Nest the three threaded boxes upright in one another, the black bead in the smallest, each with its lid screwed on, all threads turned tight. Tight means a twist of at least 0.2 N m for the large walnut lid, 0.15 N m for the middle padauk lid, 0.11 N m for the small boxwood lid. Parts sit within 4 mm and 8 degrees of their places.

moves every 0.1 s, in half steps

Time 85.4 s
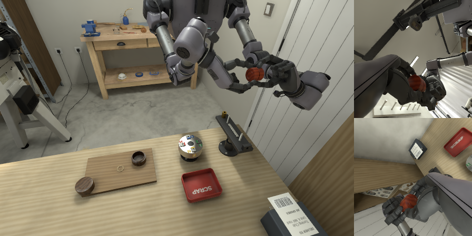C540 R560561378597503523511579440036t515522624i523572625m505573625r488543555l472541550e507594444 L568561380404499473510592462040t516481624i523425626m505427625r488457556l472461551e604582459

R500498500502500500500 Lt500501500i500500499
Li500499500m500499500
R500500500 Lt500505500i500496500m500496500r500500501l500500501
Li501495500m500494500r500501505l500501504
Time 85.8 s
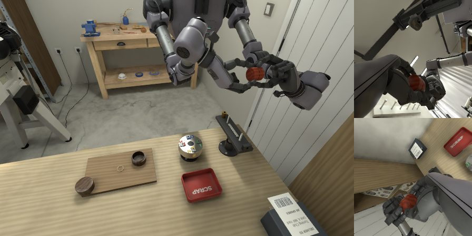C540 R560560378597503523511580441036t516521625i523572625m505572625r488543555l472541550e507594444 L568561380404500473510592462046t516484624i523422626m505423626r488457556l472461551e604582459

Li500495499m500495499l500501504
Lt499501500i500499500m500498500r500501505l500501505
R500500500478500494500 L500500500522500506500i500501500m500501500r500501505l500501505
R500502500446500484500 L498500500554500514500i500502500
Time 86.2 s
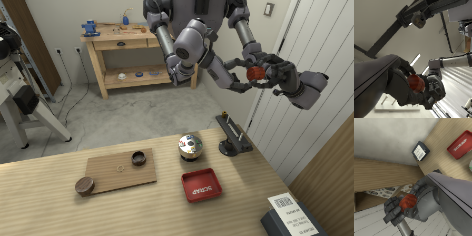C540 R560560377597502523514572432036t516521625i523572625m505572625r488543555l472541550e507595446 L568561379404500473508596473050t515486624i523420626m505420625r489459563l473462558e603584460

R501506504418500478500 L498502502582500522500r500501503
R500504502401500473500 L498500502599500527500r500501502l500500501
R498502500398502471500 L500498502602498529500
R498502500405502472500 L498498502595498528500
